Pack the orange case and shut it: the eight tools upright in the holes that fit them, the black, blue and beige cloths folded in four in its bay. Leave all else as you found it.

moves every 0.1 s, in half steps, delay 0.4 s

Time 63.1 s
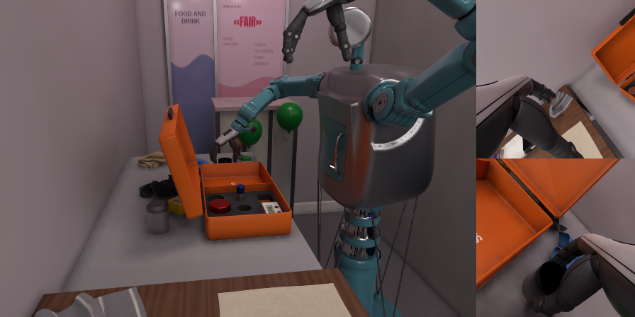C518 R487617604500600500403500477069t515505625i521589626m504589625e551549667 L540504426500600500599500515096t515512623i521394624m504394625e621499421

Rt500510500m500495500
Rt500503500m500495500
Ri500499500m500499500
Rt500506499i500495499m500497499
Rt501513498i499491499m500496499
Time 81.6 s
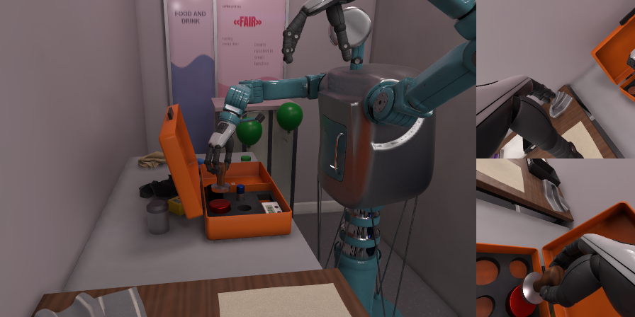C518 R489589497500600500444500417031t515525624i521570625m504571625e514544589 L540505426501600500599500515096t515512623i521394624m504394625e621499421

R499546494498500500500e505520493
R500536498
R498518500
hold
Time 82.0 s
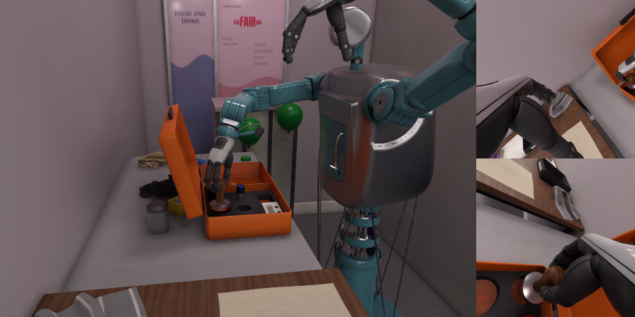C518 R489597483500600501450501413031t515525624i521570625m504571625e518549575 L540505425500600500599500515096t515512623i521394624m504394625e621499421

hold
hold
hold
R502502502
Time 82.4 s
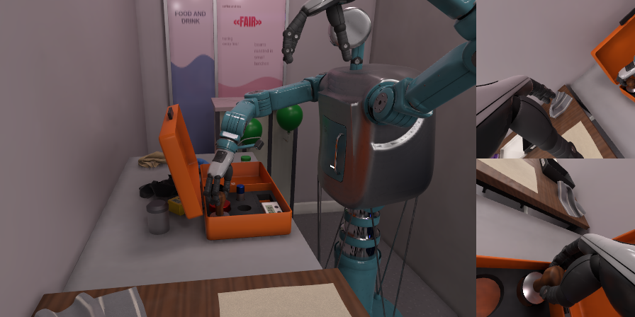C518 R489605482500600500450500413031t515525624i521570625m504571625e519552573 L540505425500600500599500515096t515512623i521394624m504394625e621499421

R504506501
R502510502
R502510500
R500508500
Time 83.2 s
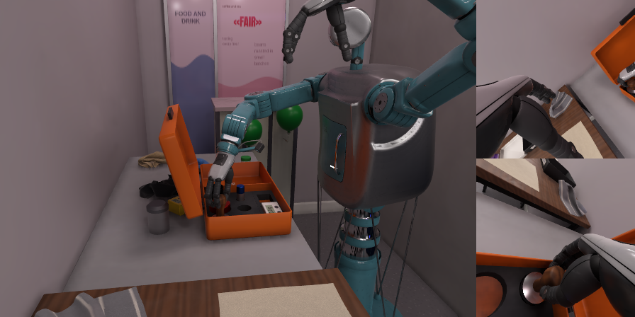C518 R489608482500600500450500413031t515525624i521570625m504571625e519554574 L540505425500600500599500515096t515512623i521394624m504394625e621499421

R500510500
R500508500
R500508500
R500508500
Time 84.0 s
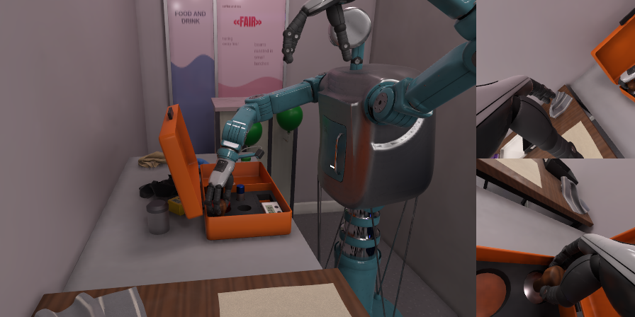C518 R489612482500600500450500413031t515525624i521570625m504571625e520556573 L540505425500600500599500515096t515512623i521394624m504394625e621499421

R500498500
hold
hold
hold
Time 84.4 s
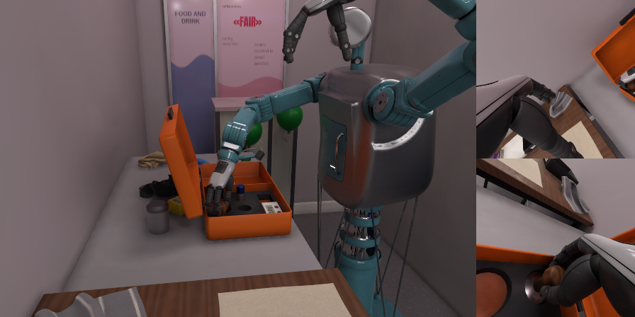C518 R489613482500600500450500413030t515525624i521569625m504571625e521557573 L540505426500600500599500515096t515512623i521394624m504394625e621499421

Rm500493498
R500500500t500509498i500494499m500497499
Rt500499500i500501500m500501500
hold
Rt500499500i500502500m500502500
Rt500498500i500502500m500502500
Rt500497500i500503500m500503500
Rt500492500i500507500m500506500
Rt501493500m500504500
Rm500503500
hold
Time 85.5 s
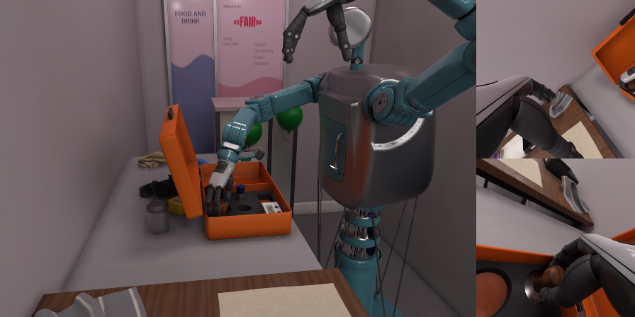C518 R489613482500600500450500413036t514522624i522572625m504574625e520557573 L540505426500600500599500515096t515512623i521394624m504394625e621499421

Ri499501500
hold
hold
hold
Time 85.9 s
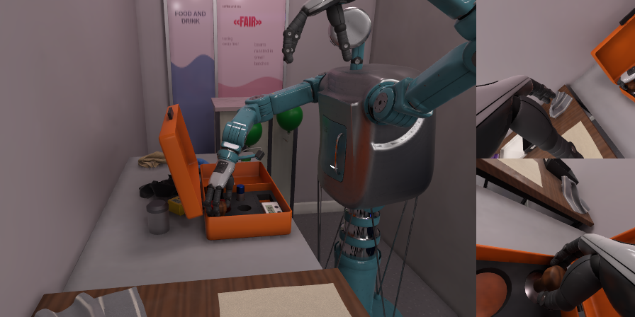C518 R489613482500600500450500413049t515515624i522578625m504579625e520557573 L540505426500600500599500515096t515512623i521394624m504394625e621499421

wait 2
R500488502
R500470500
R500458500
R500456500
R500468500
R500484500
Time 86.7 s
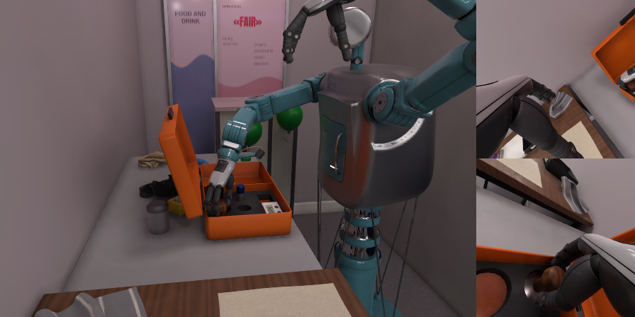C518 R489611483500600500450500413050t515514624i521579625m504579625e520557573 L540505425500600500599500515096t515512623i521394624m504394625e621499421

hold
hold
R500498502m500501500
R502488518t500494500i500506500m500506500
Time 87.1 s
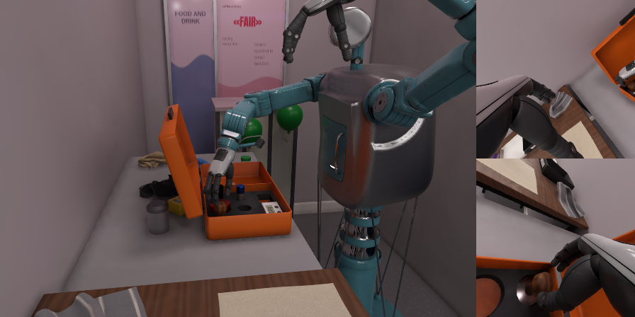C518 R489604483499600500450500413050t515514624i521579625m504579625e519553574 L540504426500600500599500515096t515512623i521394624m504394625e621499421

R504478538
R504474560500502500500
R505474576500504500500e477482580
R503482587502506500500
R504494593502510500500
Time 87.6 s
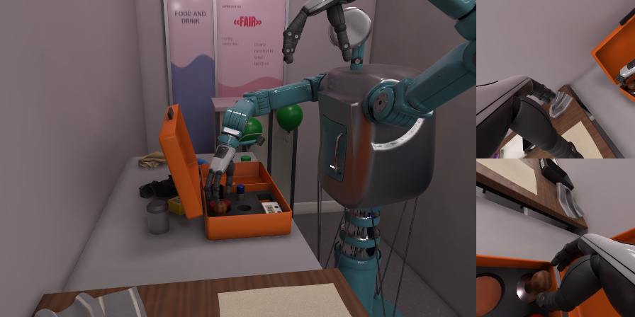C518 R490602485499600500450500413055t515512624i521582625m504582625e518552576 L540505425500600500599500515096t515512623i521394624m504394625e621499421

R505500597500512498500
R504504599500512498500
R503504597502512498500e508500590
R503506597502512500500e512494589
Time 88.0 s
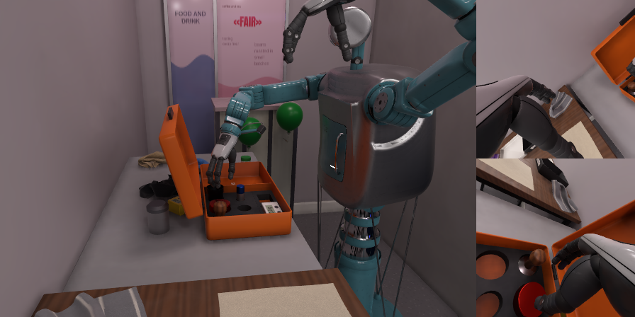C518 R491597502499600500447499415061t515509624i521585625m504585625e514549592 L540504426500600500599500515096t515512623i521394624m504394625e621499421

R503504597502512500500
R503504597502512498500
R503502597502512498500
R505504597500512500500
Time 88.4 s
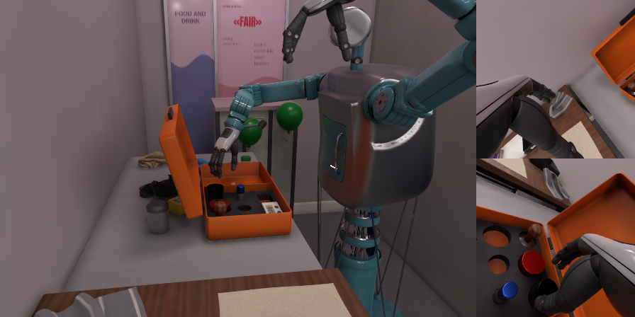C518 R492598522499600500440499420061t515509624i521585625m504585625e514550613 L540504426500600500599500515096t515512623i521394624m504394625e621499421

R505504597500512500500
R503504597502510498500e549490580
R503504597502510498500e554486575
R505504597500512500500e559488572
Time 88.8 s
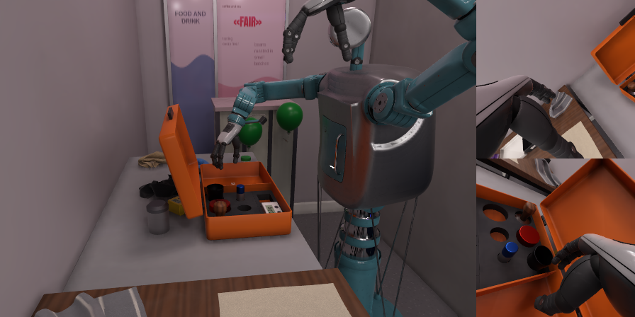C518 R492598543499600500433499426061t515509624i521585625m504585625e519550632 L540504426500600500599500515096t515512623i521394624m504394625e621499421

R507506596500512500500
R507504595502512500500
R515504593502512498500
R524508591500510498500
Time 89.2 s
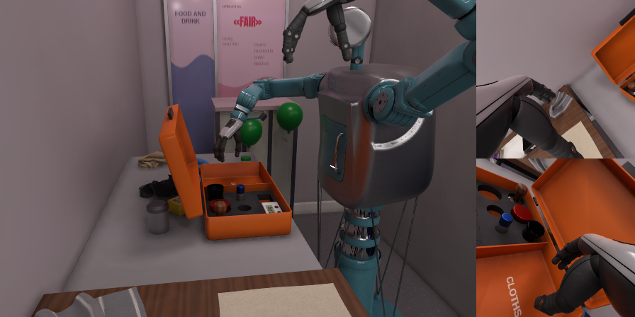C518 R493599564499600500427499432061t515509624i521585625m504585625e530548649 L540504426500600500599500515096t515512623i521394624m504394625e621499421

R534510589500508500500
R540512586500508500500
R540514578502508500500
R536518568502508500500
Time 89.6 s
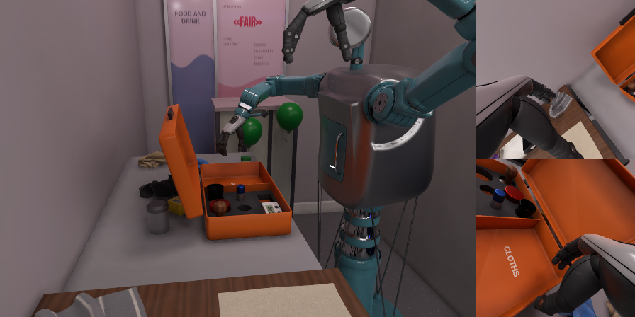C518 R496600585500600500421500438061t515509624i521585625m504585625e545546664 L540505425500600500599500515096t515512623i521394624m504394625e621499421

R531526551
R524532536500504498500
R515534524
R509528515
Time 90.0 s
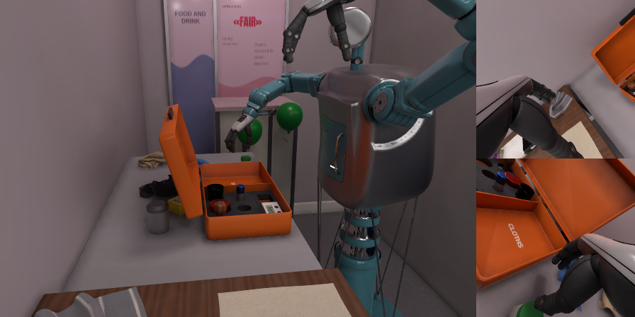C518 R504603602499600500418499443061t515509624i521585625m504585625e564543674 L540504426500600500599500515096t515512623i521394624m504394625e621499421

R505516507
hold
hold
hold
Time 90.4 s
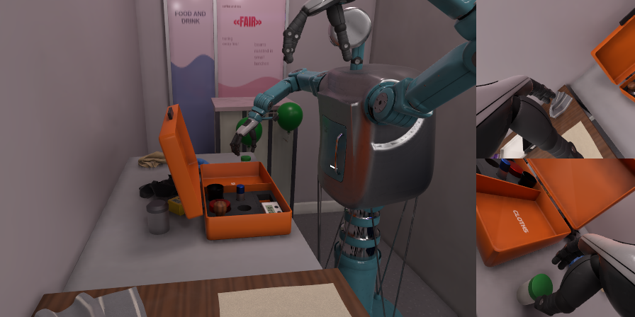C518 R509610609500600500416500445061t515509624i521585625m504585625e573541676 L540505426500600500599500515096t515512623i521394624m504394625e621499421

R500510500t500502500i500498500m500498500
R500518500
R500522500
R500522500
R500520500
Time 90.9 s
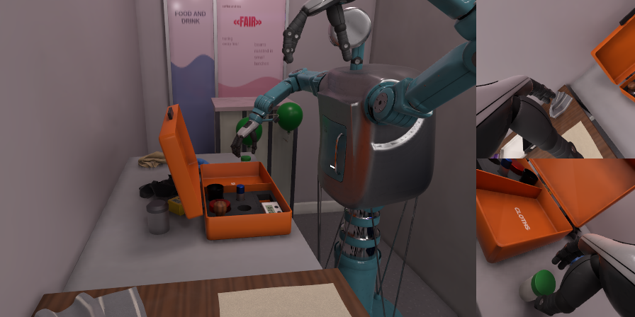C518 R509611610500600500416500445061t515509624i521585625m504585625e574541676 L540505426500600500599500515096t515512623i521394624m504394625e621499421

R500516500
hold
R500502500
hold
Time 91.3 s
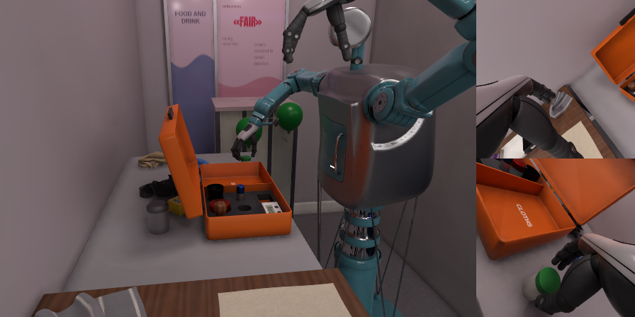C518 R509615610500600500416500445058t515510624i521583625m504583625e573542676 L540505426500600500599500515096t515512623i521394624m504394625e621499421

hold
Rt500506500i500494500m500495500
Rt500512500i500489500m500489500
Rt500512500i500488500m500488500
Rt500503500i500498500m500499500
Rt501508499i500496499m500500499
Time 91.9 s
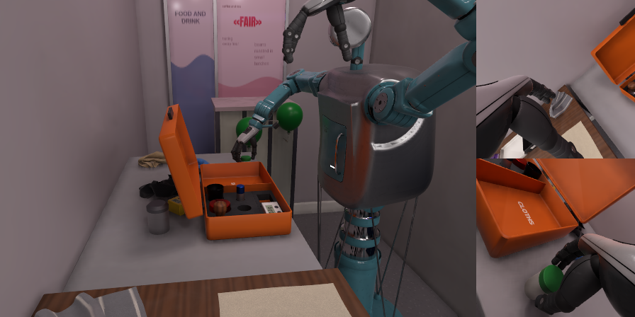C518 R509617610500600500416500445057t515510624i521583625m504583625e572542676 L540505426500600500599500515096t515512623i521394624m504394625e621499421

Rt501514497i500493498m500498499
Rt501514497i500491498
Rt501514497i500489498m500494499
hold
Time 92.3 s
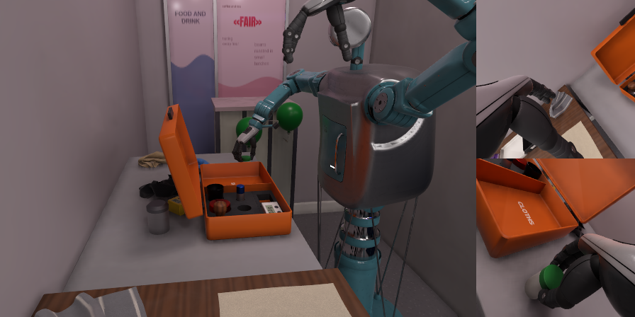C518 R509617610500600500416500445041t515519624i521575626m504575625e572542676 L540505426500600500599500515096t515512623i521394624m504394625e621499421

hold
R494478499
R486452501t500509499i499493499m500497500
R482428500
R479418498
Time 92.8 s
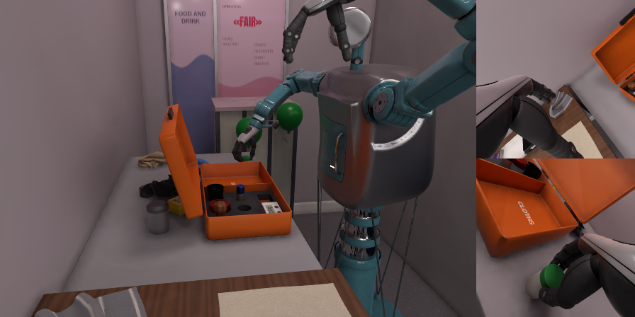C518 R509617610500600500416500445037t515522624i521574625m504574625e572542676 L540505426500600500599500515096t515512623i521394624m504394625e621499421

R477420486t501512498i500492499
R476430472500498500500t501513497i500491498m500496498
R477452445500496500500t501515497i500490498m500495499
R478472423500494500500e422512475
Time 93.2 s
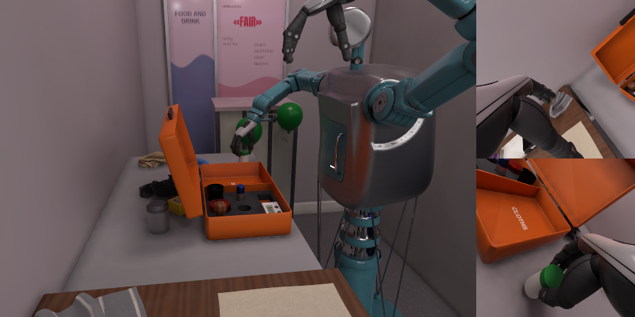C518 R507608610500600500416500445038t515521624i521574625m504574625e573541676 L540505426500600500599500515096t515512623i521394624m504394625e621499421

R481484406500492500500e407508464
R482488402500492502500
R484492401500492502500
R488494400498492500500
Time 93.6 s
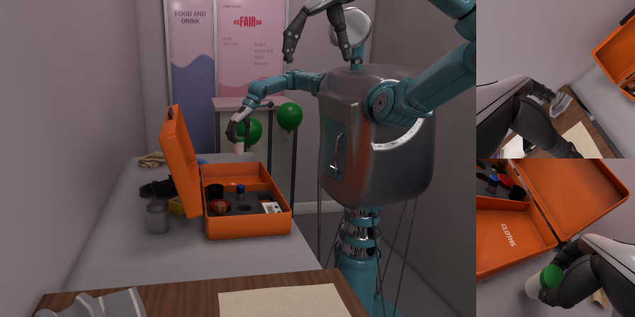C518 R502594604500600500417500444037t515521624i521573625m504574625e567541675 L540504426500600500599500515096t515512623i521394624m504394625e621499421

R496496401498492500500
R505496401500492500500
R509498400500490500500
R511498400500490500500e437504421
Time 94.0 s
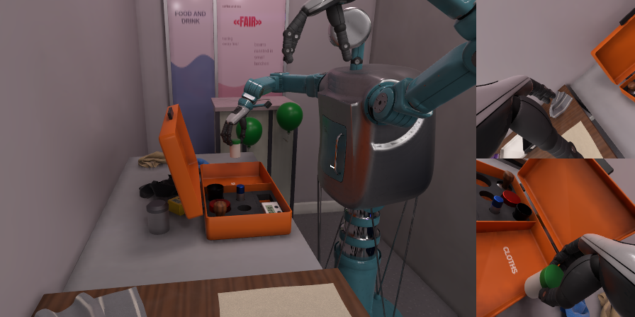C518 R498591583500600501421500439037t515521624i521573625m504574625e547543665 L540505426500600500599500515096t515512623i521394624m504394625e621499421

R512498400498490500500e443500418
R512498400498490502500e448500415
R512500400500492500500e455504409
R513498402500492500500e463502407
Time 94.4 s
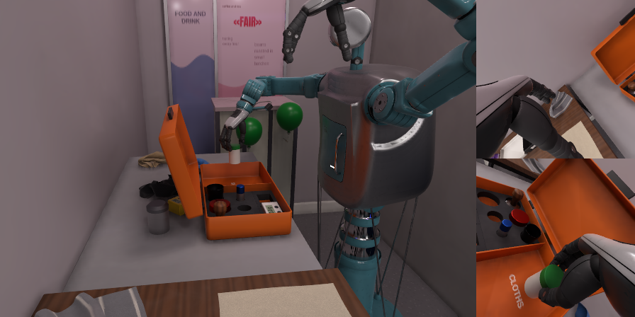C518 R498591562500600500425500434037t515521624i521573625m504574625e530546650 L540504426500600500599500515096t515512623i521394624m504394625e621499421

R515498401498490500500e471502408
R515500401498490500500e477502407
R513504402500490500500e483502407
R514510407500492502500e490506410
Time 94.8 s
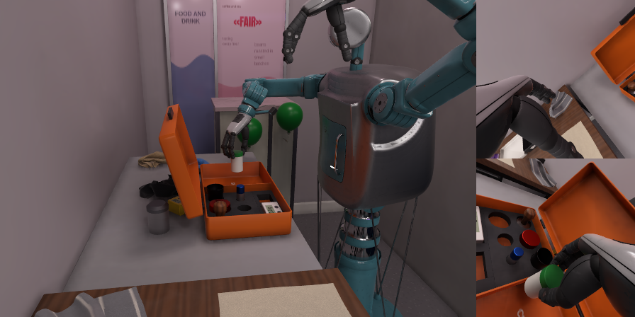C518 R501590540500600501429500429037t515521624i521573625m504574625e519546631 L540504426501600500599500515096t515512623i521394624m504394625e621499421

R515524422498494502500e497516425
R516540438e503524442
R511552463
R507554482
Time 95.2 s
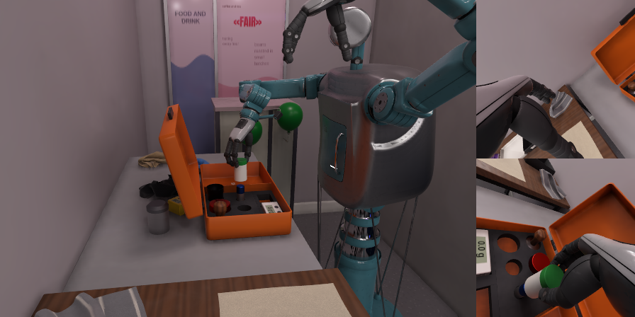C518 R504591519501600501434501425037t515521624i521573625m504574625e513546611 L540505426501600500599500515096t515512623i521394624m504394625e621499421

R503548493
R500538498
R500522500
hold
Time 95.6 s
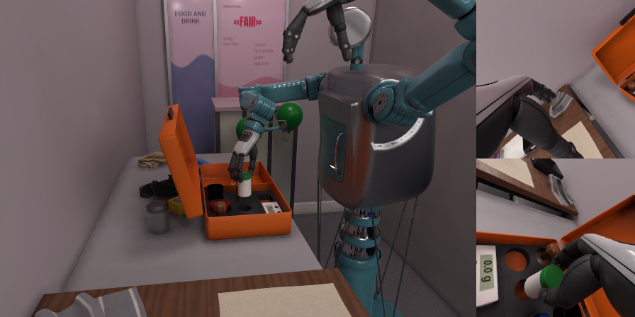C518 R507598505500600500436500423037t515521624i521573625m504574625e514551597 L540504425500600500599500515096t515512623i521394624m504394625e621499421

hold
R500500500
R498504502
R496508503
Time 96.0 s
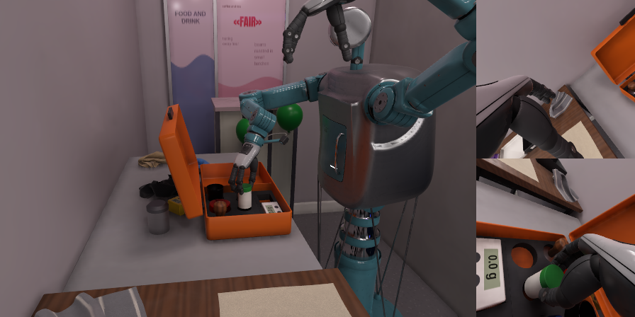C518 R507607505500600500436500423037t515521624i521573625m504574625e515556597 L540505426500600500599500515096t515512623i521394624m504394625e621499421

R496510503t502515497i499490498m501495498
R498510502
R500510500
R500510500
R500512500
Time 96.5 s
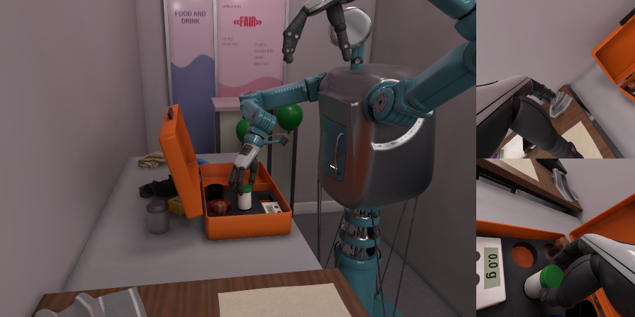C518 R507608505500600500436500423037t515521624i521573625m504574625e515556597 L540505426500600500599500515096t515512623i521394624m504394625e621499421

R500512500
R500512500
R502510500
R500510500
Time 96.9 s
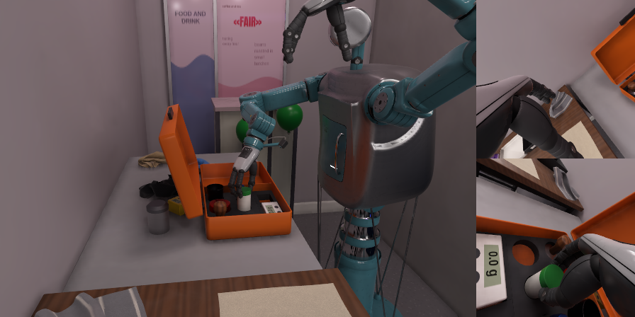C518 R506610505500600500436500423037t516521624i521573625m505573625e515558597 L540505426500600500599500515096t515512623i521394624m504394625e621499421

R500510500
R500512500
R500510500
R500506500
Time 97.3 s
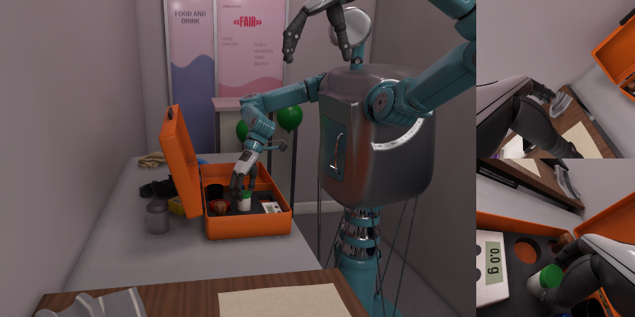C518 R507612505500600500436500423037t516521624i521573625m505573625e515559597 L540505426500600500599500515096t515512623i521394624m504394625e621499421

hold
R500500500
hold
hold
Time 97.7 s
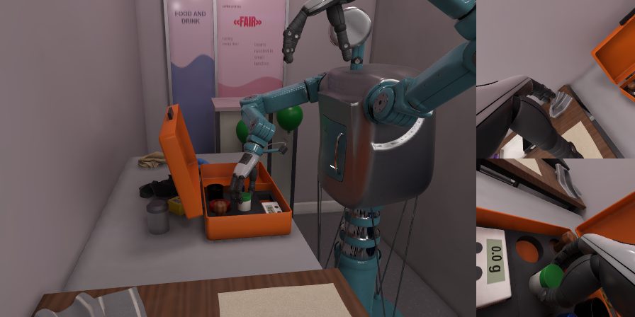C518 R506614505499600500436499423037t516521624i521573625m505573625e516560597 L540504426500600500599500515096t515512623i521394624m504394625e621499421

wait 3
Rt500507498i500495499m500498499
Rt499500500i500499500m500499500
Rt500499500i500501500m500501500
Rt500499500i500502500m500502500
Rt500499500i500503500m500503500
Rt500498500i500503500m500503500
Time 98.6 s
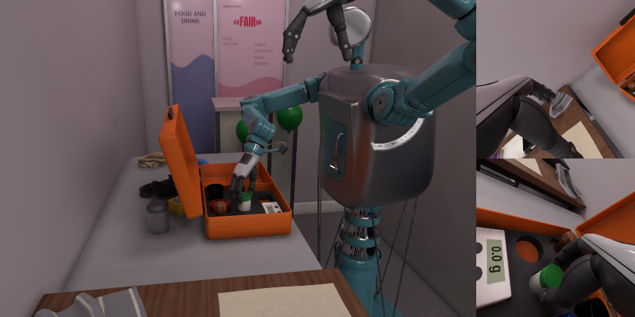C518 R507614505500600500436500423038t516520624i521573625m504574625e516560597 L540505426500600500599500515096t515512623i521394624m504394625e621499421

Rt500493500i500506500m500506500
Rt500494500m500504500
Ri500503500
Rm500501500
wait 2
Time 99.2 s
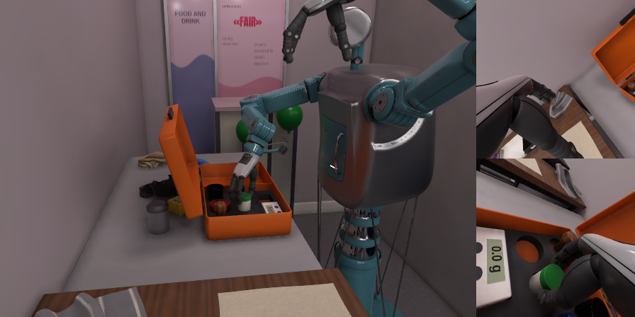C518 R507614505500600500436500423046t515517624i521578625m504578625e516560597 L540505426500600500599500515096t515512623i521394624m504394625e621499421

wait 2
R500490502
R500474502
R500462500
R500458498
R500466500
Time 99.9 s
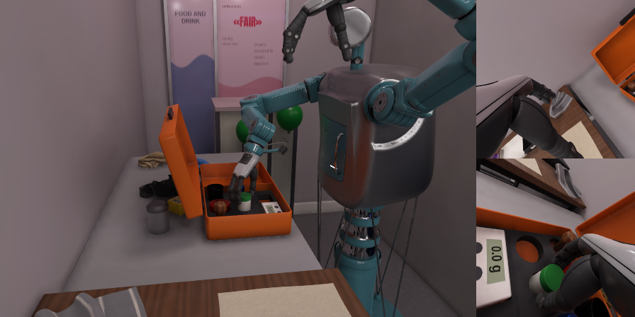C518 R507614505500600500436500423053t515512624i521581625m504581625e516560597 L540505426500600500599500515096t515512623i521394624m504394625e621499421

R500484500
hold
hold
R496482513t500495500i500506500m500506500
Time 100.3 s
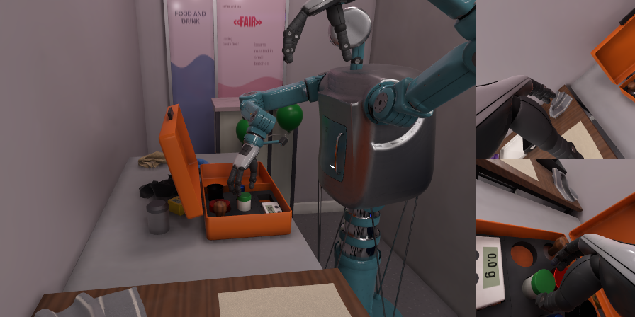C518 R506606505499600500436499423053t515512624i521581625m504581625e515557597 L540504426500600500599500515096t515512623i521394624m504394625e621499421

R490462531t500489500i500511500m500511500
R484452550498502498500
R478452566495506495500e497472568
R473460579492512491500e505478585
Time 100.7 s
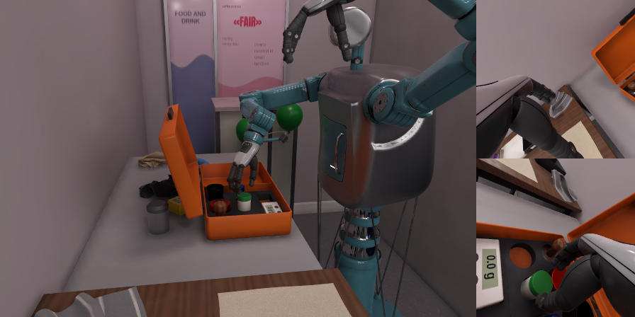C518 R507605505500600500436500423054t515512624i521581625m504581625e515556597 L540505425500600500599500515096t515512623i521394624m504394625e621499421

R471470587489516488500e515490593
R470476594489516486500e522496602
R469478598489516484500e530496600
R466478597487518484500e538494596
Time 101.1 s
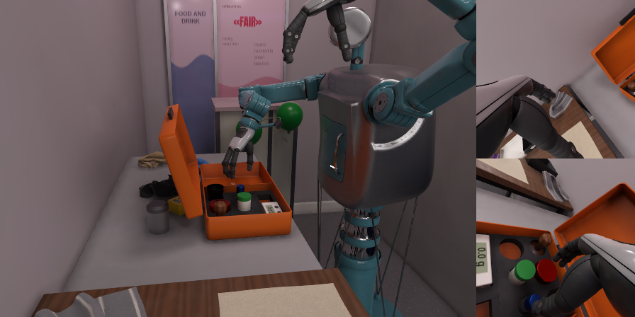C518 R503595517501600497434499425074t515502624i521592625m504592625e514551608 L540505425500600500599500515096t515512623i521394624m504394625e621499421

R468478596487518486500
R470480596489518486500
R468480596489516486500
R466480597489516486500
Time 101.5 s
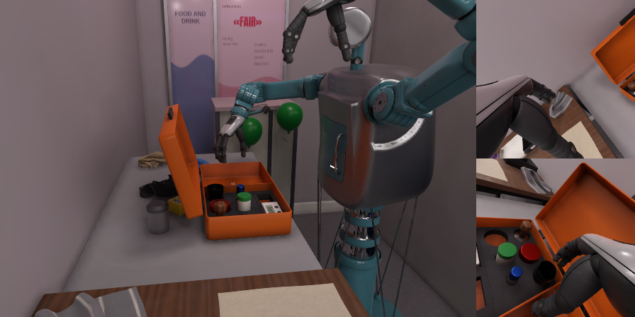C518 R496590537511599487425500434075t515501624i521592625m504592625e518550629 L540505426500600500599500515096t515512623i521394624m504394625e621499421

R468478596487518486500
R468478596487518486500
R468480596489518486500
R468480596489518486500
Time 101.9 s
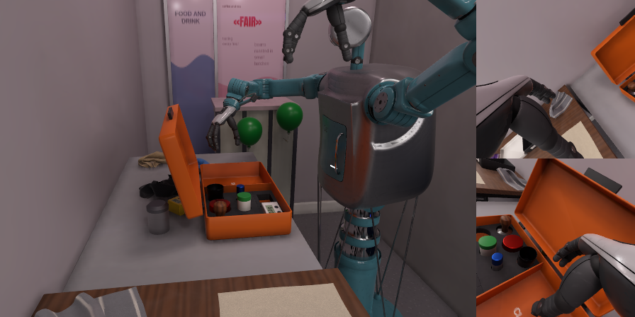C518 R490585557518595476417502444075t515501624i521592625m504592625e528548647 L540505425500600500599500515096t515512623i521394624m504394625e621499421

R468480596487516486500e539486533
R466480593487516486500
R461478581487518486500
R448476557487520484500
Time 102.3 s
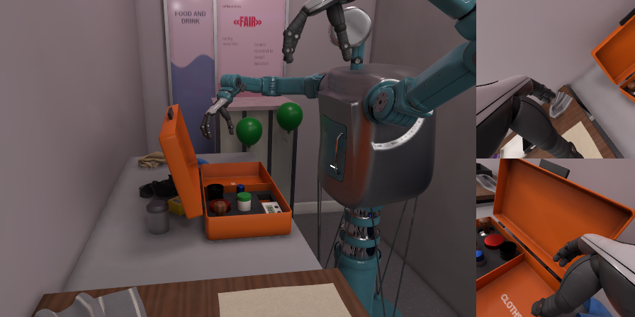C518 R483580577524591465411506455075t515501624i521592625m504592625e539547659 L540505426500600500599500515096t515512623i521394624m504394625e621499421

R433474532486522482500
R420470508484524483500
R413468495484524483500
R414472487484522483500
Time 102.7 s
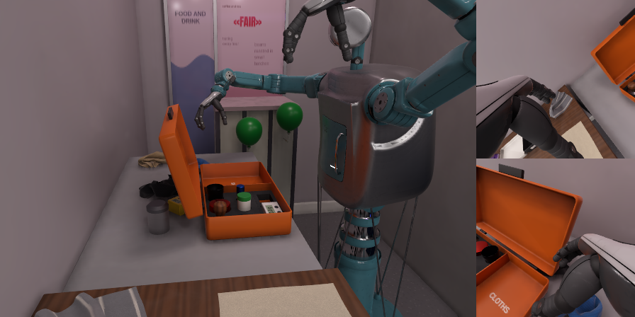C518 R475575595528584453407512466075t515501624i521592625m504592625e546545664 L540504426500600500599500515096t515512623i521394624m504394625e621499421

R418476480487520484500
R428482476492514491500e448482435
R440488473e453478436
R452492475
